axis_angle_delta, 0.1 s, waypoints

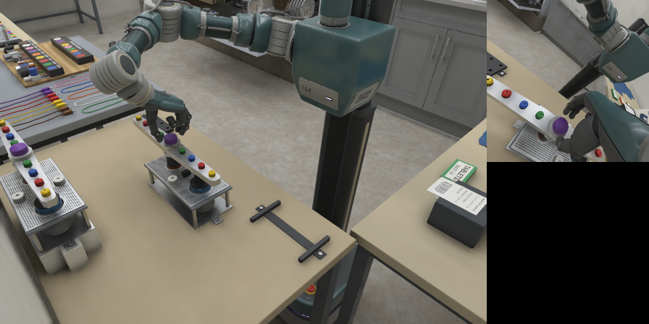R 480 -142 975, -1 1 -100, -100 -1 1, 42, tips 15 18 124, 23 75 126, 6 76 126, -10 40 66, -22 40 59. Base. Camera 834 558 1458, -52 -61 -60, -76 65 -1

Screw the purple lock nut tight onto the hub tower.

position: -0.1 -0.1 -0.2; rotation: -0.01 -0.01 1.00 27.3; gripper: 4.2; thumb: 0.0 0.1 0.0; index: 0.1 0.0 0.0; ring: 0.0 0.0 0.0; little: 0.0 0.0 0.0
base: 0.0 -0.1 0.0
